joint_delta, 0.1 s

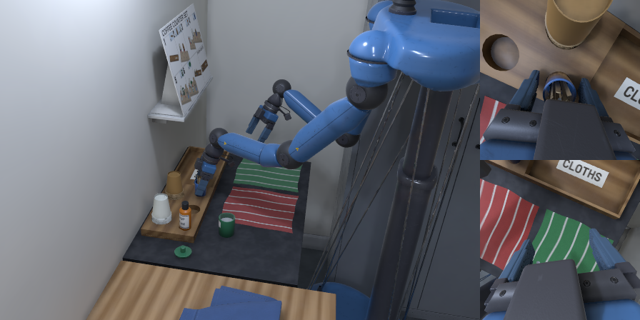R joints 11 5 115 23 -101 -46, 515 -210 182, 35 33 -88, 69 -73 0, 94. L joints -20 31 56 -15 -75 49, 650 65 61, 30 15 -94, 45 -89 -1, 67. Torso joints 746. Base. Camera 8 1572 1101, 27 -83 -49, -94 -33 4

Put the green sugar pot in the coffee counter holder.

L498496509500495501500 B500500500
